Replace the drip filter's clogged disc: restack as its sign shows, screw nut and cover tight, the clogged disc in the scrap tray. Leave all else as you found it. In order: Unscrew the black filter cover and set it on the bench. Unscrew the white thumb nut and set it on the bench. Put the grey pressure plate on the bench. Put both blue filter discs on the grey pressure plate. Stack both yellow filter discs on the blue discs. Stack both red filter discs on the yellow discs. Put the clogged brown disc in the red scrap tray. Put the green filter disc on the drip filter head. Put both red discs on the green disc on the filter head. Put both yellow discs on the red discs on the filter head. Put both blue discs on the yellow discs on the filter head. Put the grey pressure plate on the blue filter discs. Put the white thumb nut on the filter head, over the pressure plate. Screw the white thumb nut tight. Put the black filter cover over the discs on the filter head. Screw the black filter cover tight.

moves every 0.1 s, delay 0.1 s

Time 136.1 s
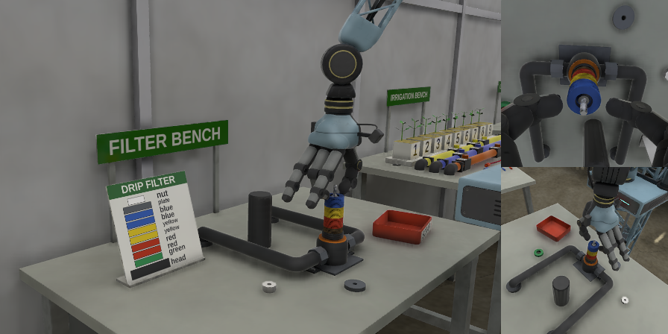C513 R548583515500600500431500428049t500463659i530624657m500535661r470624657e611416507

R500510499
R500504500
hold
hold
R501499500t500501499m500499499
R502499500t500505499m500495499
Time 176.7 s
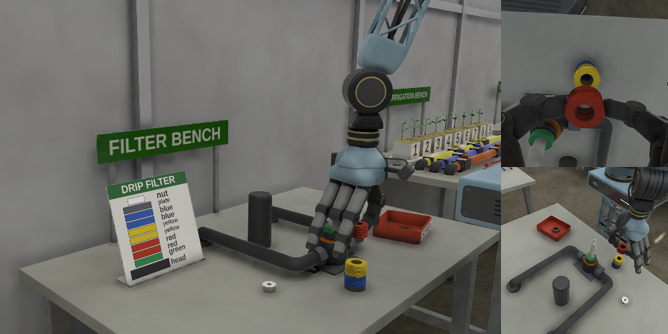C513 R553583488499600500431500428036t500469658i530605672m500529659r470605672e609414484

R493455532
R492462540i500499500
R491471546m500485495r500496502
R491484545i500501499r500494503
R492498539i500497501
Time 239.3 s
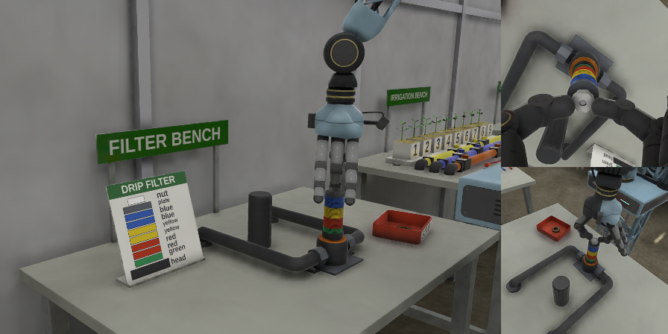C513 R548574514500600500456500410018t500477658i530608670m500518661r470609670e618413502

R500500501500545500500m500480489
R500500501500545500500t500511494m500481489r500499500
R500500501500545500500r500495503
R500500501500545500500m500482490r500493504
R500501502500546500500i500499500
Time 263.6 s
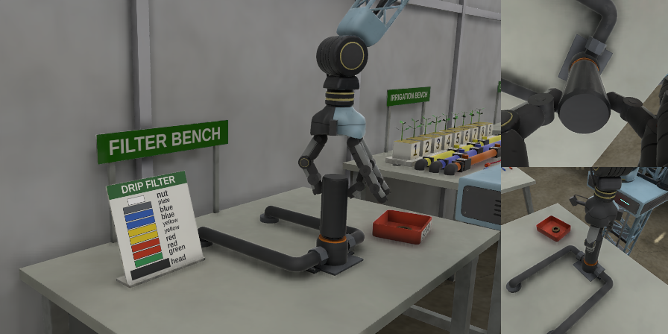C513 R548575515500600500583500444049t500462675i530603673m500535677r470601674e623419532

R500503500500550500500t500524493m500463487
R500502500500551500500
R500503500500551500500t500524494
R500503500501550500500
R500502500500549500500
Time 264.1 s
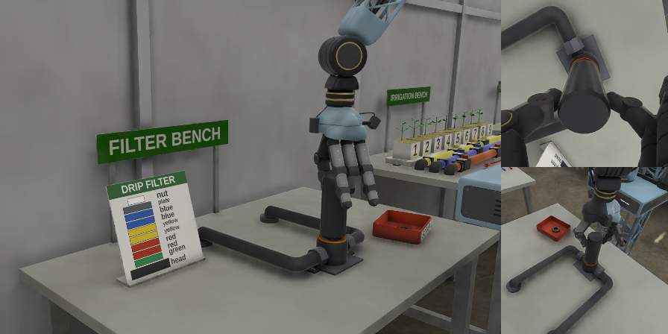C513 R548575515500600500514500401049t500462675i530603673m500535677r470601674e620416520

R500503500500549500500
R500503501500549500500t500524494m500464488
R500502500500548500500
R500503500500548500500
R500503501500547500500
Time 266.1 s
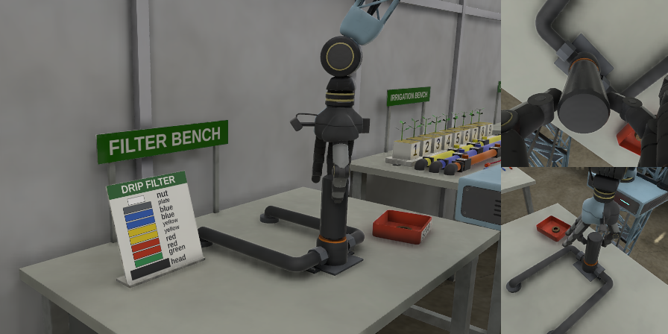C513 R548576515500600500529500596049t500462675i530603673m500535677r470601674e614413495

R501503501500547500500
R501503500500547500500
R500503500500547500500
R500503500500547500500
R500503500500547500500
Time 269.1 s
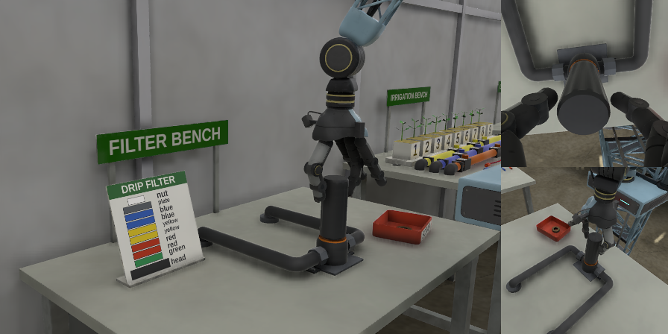C513 R548576515500600501569500572067t500454676i530620661m500544678r470619662e612413490

R500500501500454499500r500505495
R500500500499454500500
R500500500499454500500
R500499500500454500500
R500499500500454500500
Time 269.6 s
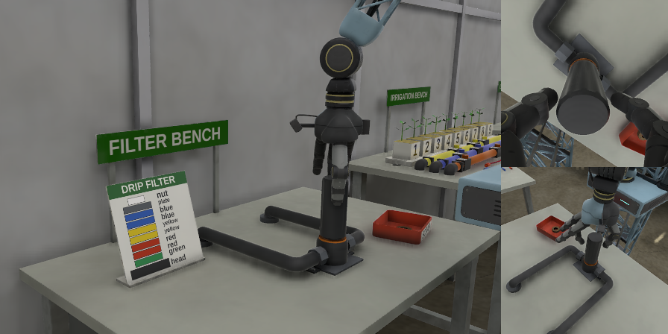C513 R548576515500600500481500598067t500454676i530625657m500544678r470624657e613413495

R500500500500454500500
R500500500500455500500
R500500500500455500500
R500499500500454500500
R500500500500454500500
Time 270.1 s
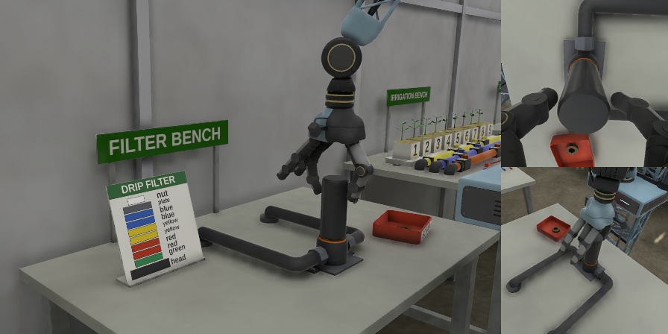C513 R548576515500600500413500549067t500454676i530625657m500544678r470624657e615413500

R500500500500454500500
R500500499500454499500
R500500500500454499500
R500500500500454500500
R501500500500454500500
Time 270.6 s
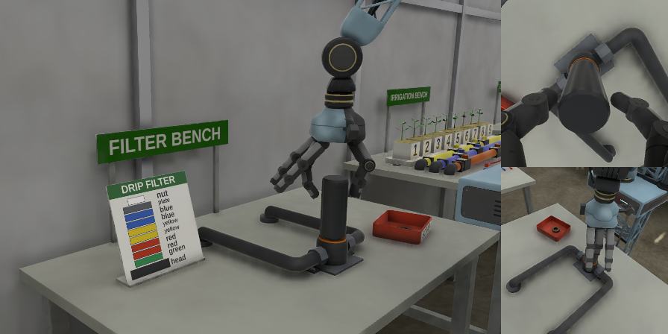C513 R548576515500600500404500474067t500454676i530625657m500544678r470624657e616414505

R501499499500454500500
R500500500500454500500
R500500500500454500500
R500500500500455499500
R500499500500455499500
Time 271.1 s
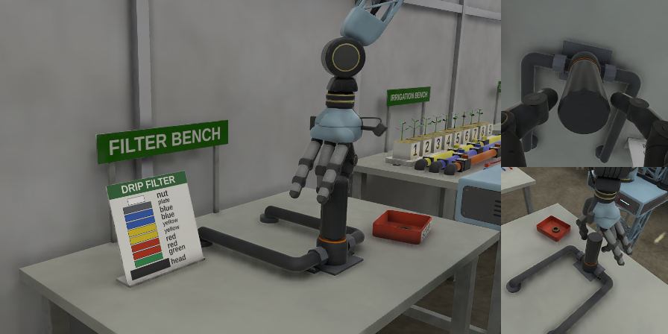C513 R548576515500600501465501406067t500454676i530625657m500544678r470624657e618414511

R501500500500454500500
R501500500500453500500
R500500500500452500500
R499500500500452500500
R500500501500452500500
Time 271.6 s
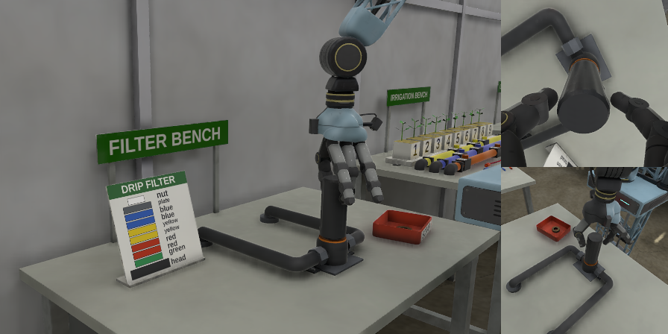C513 R548576514500600500543500410067t500454676i530625657m500544678r470624657e620416518

R501499500500452500500
R500500500500451499500
R500500500500454499500
R500500501500462500500
R500499501500475500500
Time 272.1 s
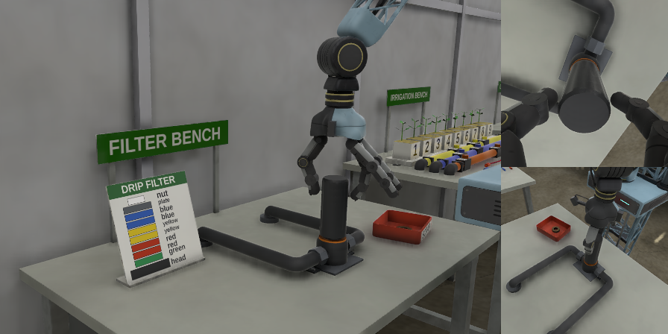C513 R548576515500600500596500473067t500454676i530625657m500544678r470624657e622418528

R500500499500488500500
hold
hold
hold
R500499500500501500500t500503500m500497500
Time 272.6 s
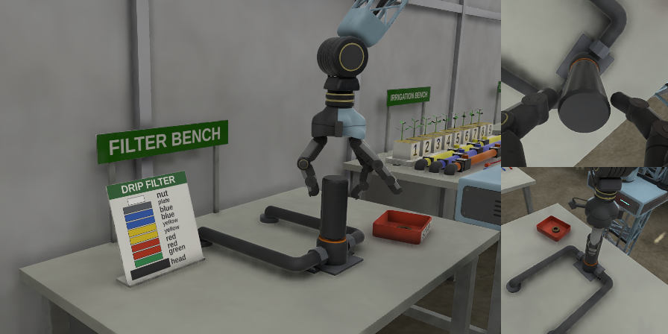C513 R548576515500600500599500483067t500454676i530625657m500544678r470624657e622419530

Rt500507500m500493500
R501499500t500510500m500490500
Rt500505500m500495500
Rt500501500m500499500
R500500500500502500500t500511497i500497502m500483495r500497503
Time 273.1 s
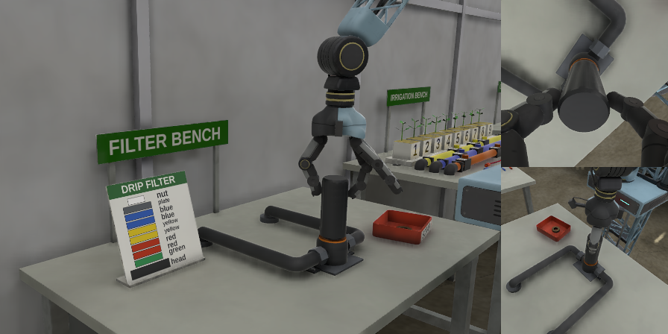C513 R548575514500600500599500483054t500459676i530625657m500537679r470624657e623419530

R500500500500512500500t500523494i500494505m500465488r500494505
R500500500500524501500t500532489i500493506m500454480r500493506
R500499500500537501500t500530490i500492506m500457482r500492506
R500499500500546500500t500529491i500492506m500458484r500492506
R500499500499549500500t500527492i500492506m500461485r500492506
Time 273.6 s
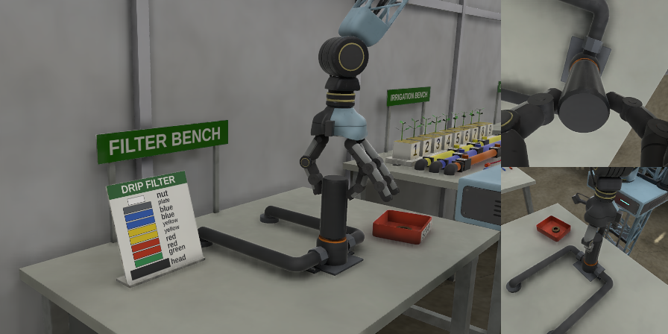C513 R548576514500600500577500436050t500462675i530615665m500535677r470615665e621417523

R501499500500548500500t500526492i500492505m500462486r500492505
R501499500500548500500t500525493i500492505m500463487r500492505
R500499500500548500500i500492505m500464487r500492505
R501499500500548500500t500524493i500492505r500492505
R501499500500547500500i500492504r500492504
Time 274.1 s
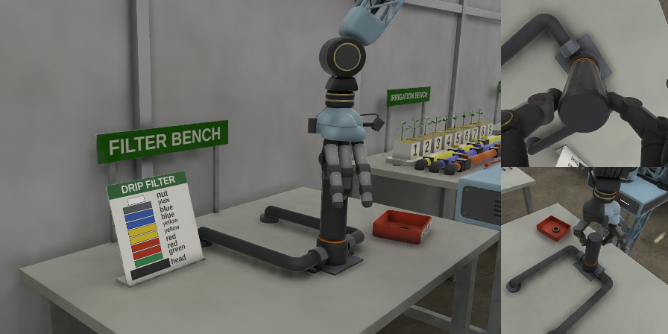C513 R548576514500600500497500400050t500462675i530603673m500535678r470603673e619415514

R501499500500547500500
R501499500500546500500m500465488r500495502
R500499500500546500500i500497501r500497501
R500499500500546500500
R500499500500546500500
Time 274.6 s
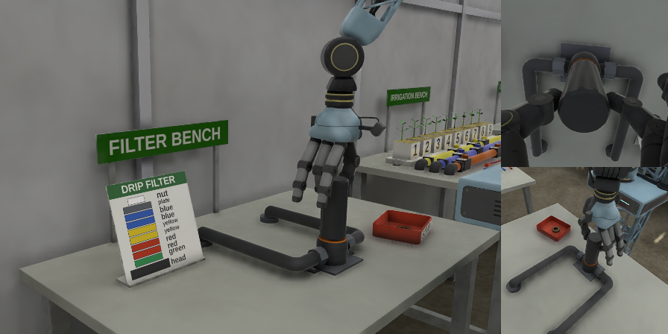C513 R548576515500600500417500445050t500462675i530595676m500535678r470595676e617414508

R500499500500546500500
R500499500500546500500
R500499500500546500500
R500499500500546500500
R500499500500546500500
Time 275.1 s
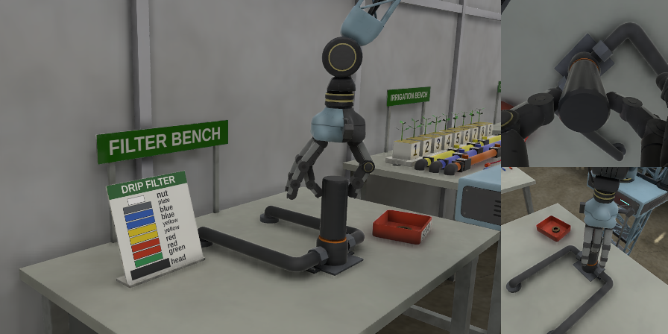C513 R548576515500600500404500527050t500462675i530595676m500535678r470595676e616413503

R500499500500546500500
R500499500500546500500
R500499501501546500500
R500499501501546500500
R500499500500546500500
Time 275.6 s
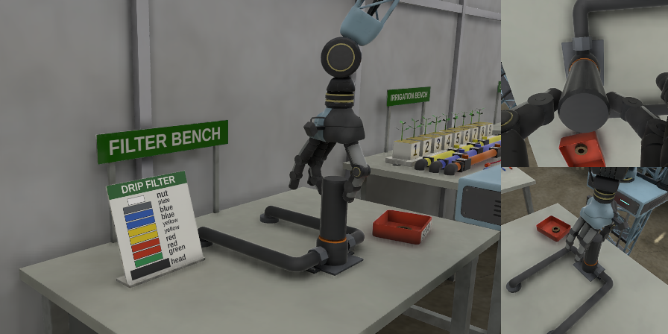C513 R548576515500600500458500591050t500462675i530595676m500535678r470595676e614413497

R500499501500546501500
R500499501500546501500
R500499500500546500500
R500499500500547500500
R500499501500546500500
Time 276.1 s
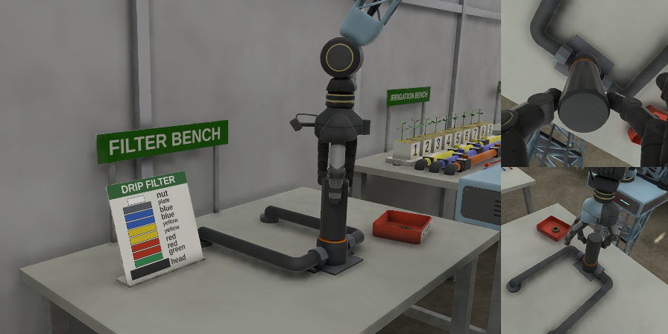C513 R548576515500600500535500594050t500462675i530595676m500535678r470595676e613413493

R501499501500546500500
R501500501500546500500t500523494m500466489
R501500500500546500500
R501499500500546500500
R500500500500546500500
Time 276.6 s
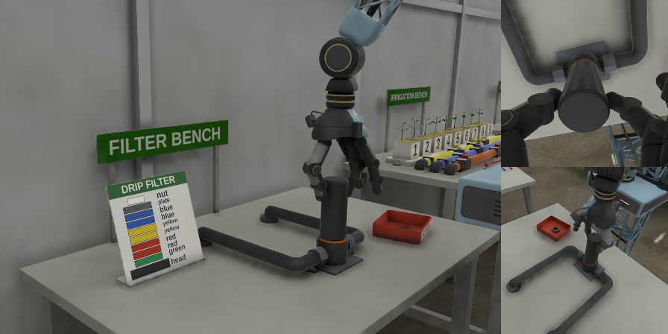C513 R548576515500600500594500535050t500461675i530595676m500535678r470595676e612414488

R500500500500546500500
R500500501500543500500
R501500501500537500500m500467489
R501499500500526500500
R501499501500512500500
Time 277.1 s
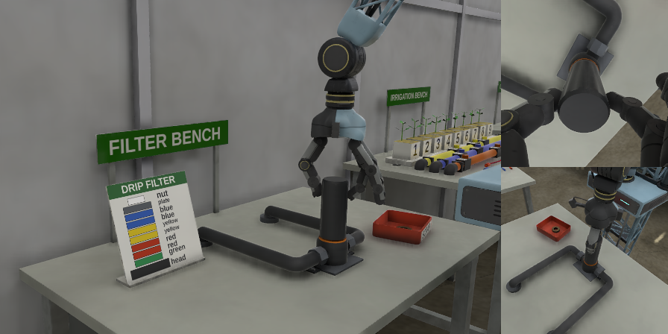C513 R548576515500600500594500465050t500462675i530595676m500535678r470595676e610414483

hold
hold
Rt500512497m500482495
R501500500500498500500t500501500m500498500e499500495
R501500500500499500500t500499500m500501500e498500493
Re498500494
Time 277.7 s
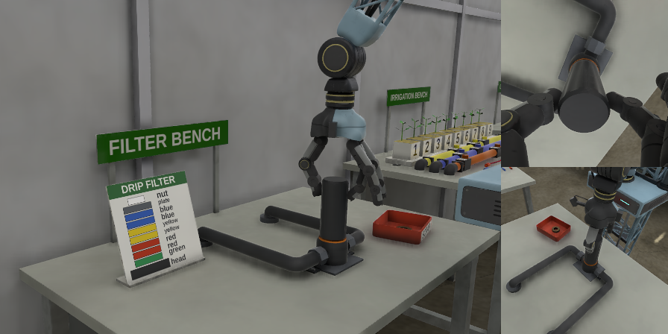C513 R548576515500600500593500463053t500460676i530595676m500537678r470595676e609414481

Rt500500499
R500500501500498500500t500499500m500501500
R500500501500488500500t500496500m500504500e499501496
R500500500500476500500t500494500i500514493m500508500r500514493
R500500499500464500500t500495500i500520489m500507500r500517491
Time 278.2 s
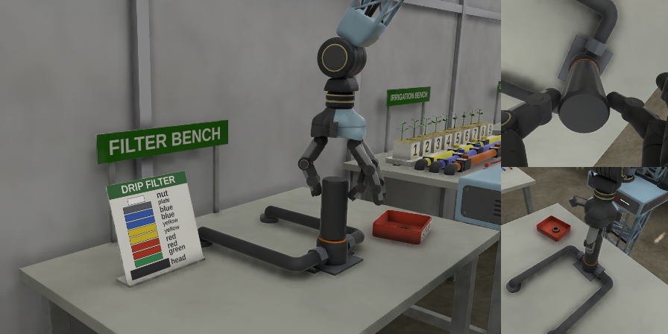C513 R548576515500600500598500480061t500456676i530598675m500541678r470598675e609415480

R501499501500457500500t500498500i500520488m500503500r500517490
R501499501500454500500i500515489r500516489
R500500500500454500500i500510492r500513490
R499500500500454500500i500507494r500509493
R499499501500454500500r500505496
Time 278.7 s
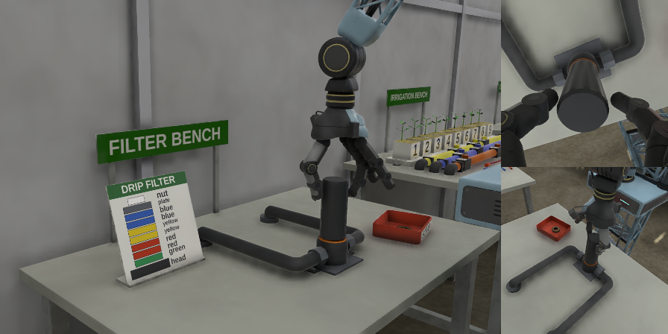C513 R548576515501600500580499559066t500454676i530622659m500544678r470622659e611414486

R500499501500454500500
R500500500500454500500i500501499
R500500500500454500500i500501499
R500500500500454500500
R500500500500454500500
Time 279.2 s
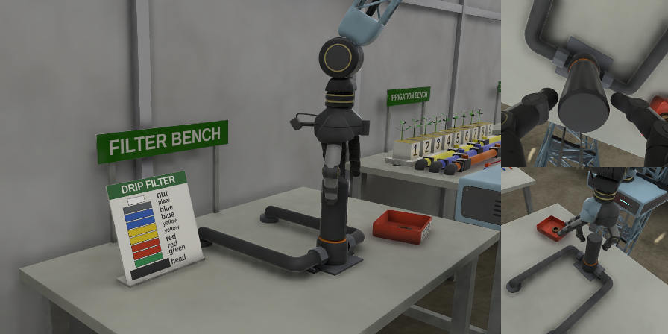C513 R548576515500600501507499600066t500454675i530624657m500544678r470624658e613413491

R500500500500454500500
R500500500499454500500
R500500500500453500500
R500500500500454500500
R500499500500454500500
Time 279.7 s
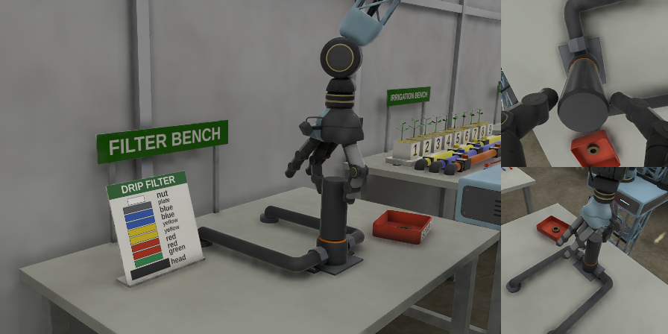C513 R548576515500600500428500569066t500454676i530625657m500544678r470624658e614413496

R500499500500454500500
R500500500500454500500
R501500500500454499500
R501500500500454499500
R500500500500454500500
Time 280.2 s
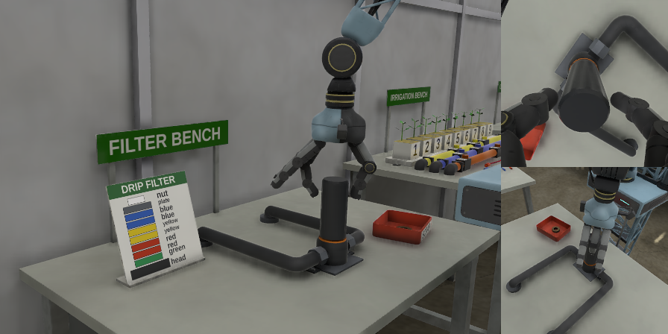C513 R548576515500600500401500490066t500454676i530625657m500544678r470624658e615413502

R500500499500454500500
R500500500500454500500
R500500500500454500500
R501500500500454500500
R501500500500454500500
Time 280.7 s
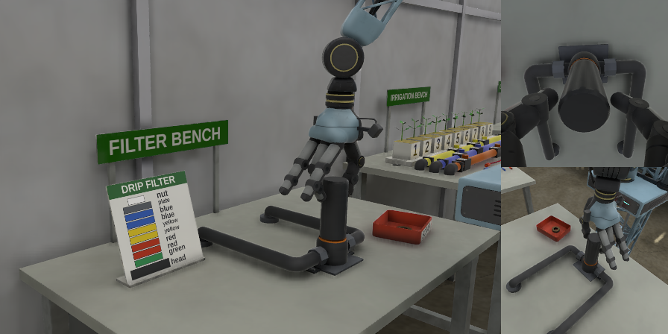C513 R548576514500600500444500417066t500454676i530625657m500544678r470624658e617414507

R500500500500454500500
R500500500500454500500
R500500500500454500500
R500500500500454500500
R500500500500453500500e502502510
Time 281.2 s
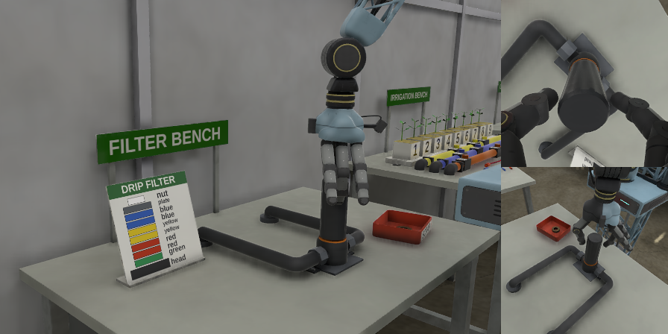C513 R548576514500600500527500404066t500454676i530625657m500544678r470624658e619415514

R500500500500452500500
R501500500501457500500
R501500501501465500500
R500500500500477500500
hold
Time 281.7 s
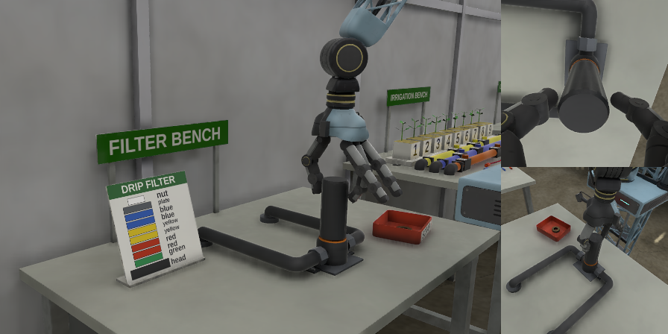C513 R548576515500600500582500442066t500454676i530625657m500544678r470624658e620416519

hold
hold
Rt500504500m500496500
R500500500t500507500m500493500
R500500499t500510500m500490500
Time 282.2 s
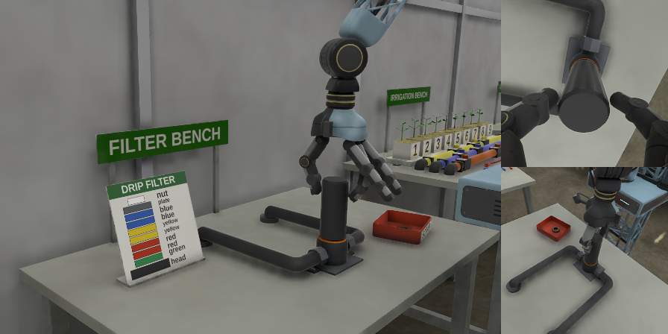C513 R548576514500600500584500445060t500457676i530625657m500541678r470624658e620416519

Rt500501500m500499500
Rt500507499i500497503m500488498r500499501
R500500500500503500500t500519495i500493506m500471491r500496504
R500500500500518500500t500531490i500493506m500456482r500492506
R500500500500535500500t500531490i500492506m500456481r500491507
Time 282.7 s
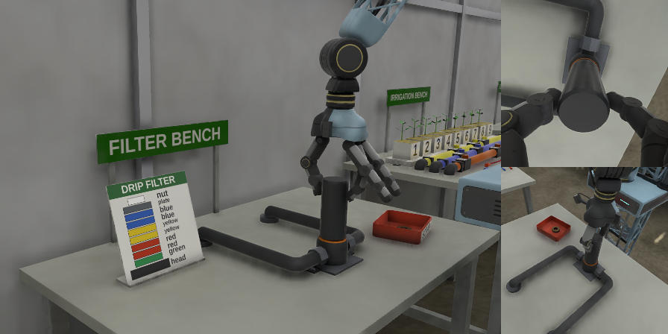C513 R548576514500600500577500436050t500461675i530619662m500535678r470620661e619416518

R500499500500545500500t500533489i500492506m500454480r500492506
R500499500500547500500i500492506r500492505
R500499499500547500500i500492505r500492505
R501499499500547500500i500492505r500492505
R501499499500547500500i500492505r500492505
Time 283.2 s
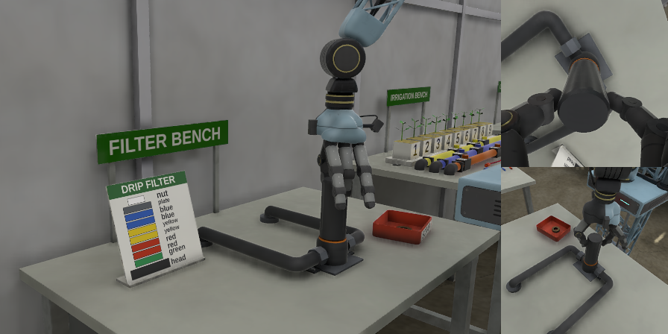C513 R548576514500600500493500400049t500462675i530606671m500534677r470606671e617414511

R501499499500547500500i500492505r500492505
R501499499500547500500r500492504
R500499499500547500500
R500499499500546500500
R501499499500546501500r500497501
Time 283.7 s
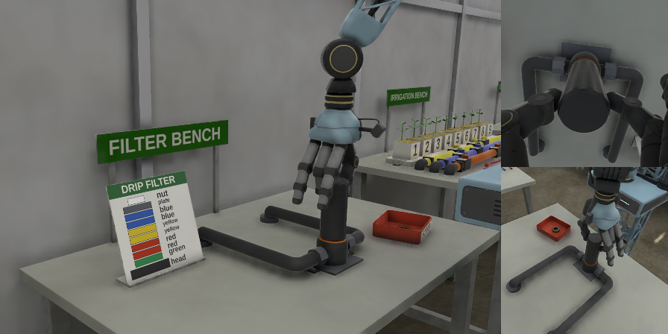C513 R548576515501600500419501442049t500462675i530599675m500535677r470597675e616414505

R500499499500546501500
R500499499500545500500
R500499499499545500500
R500499499500545501500
R500499499500545501500
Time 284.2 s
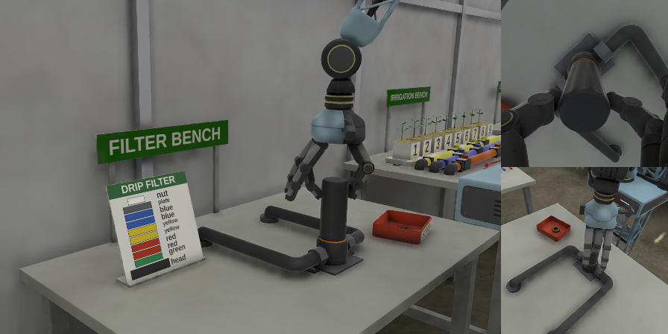C513 R548577515500600500403500523049t500462675i530599675m500535678r470595676e614413500

R500499499500545500500
R500499499500546500500
R500499499500546500500
R500499499500545501500
R500499500500545501500
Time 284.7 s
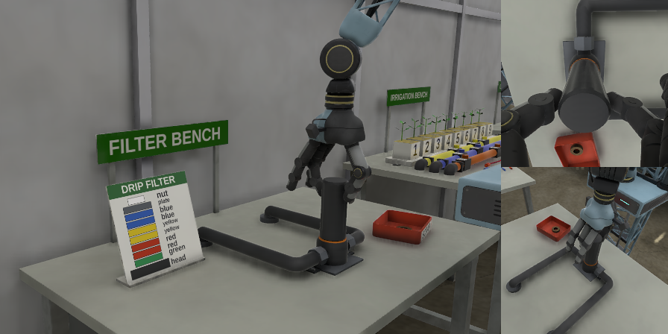C513 R548577515500600500453500588049t500462675i530599675m500535678r470595676e613413495

R500499500500546500500
R500499500500546500500
R500499500500545500500
R500499500500545500500
R500500500500545500500
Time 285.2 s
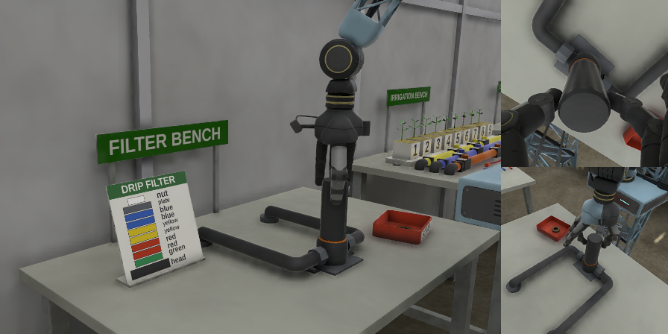C513 R548577515500600500535500593049t500462675i530599675m500535678r470595676e612414491

R500500500501546500500e496500486
R500499500500547500500
R500500500500547500500
R500500500500546500500
R500499500500545500500
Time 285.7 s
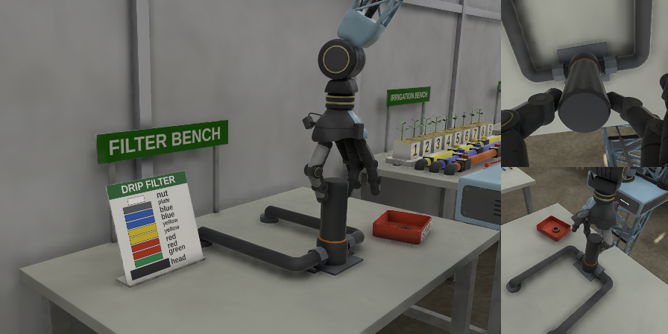C513 R548577514500600500590500544050t500462675i530599675m500536678r470595676e610414484

R500499502500533500500
hold
R499500507500508501500
hold
hold
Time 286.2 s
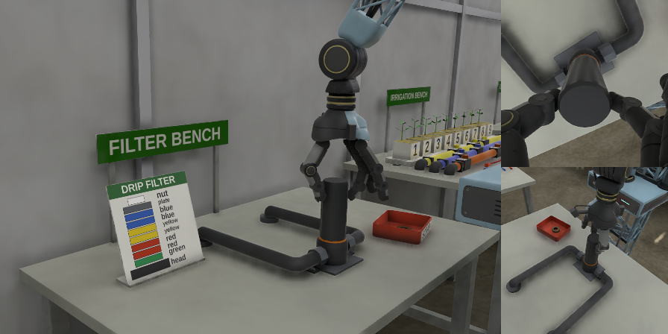C513 R549577513500600500598500522048t500463675i530599675m500534677r470595676e610414482

R499500508501507500500t500527491m500460484
Rt500512498m500482496
R499500507t500499500m500500501
Rm500501500
R499500506
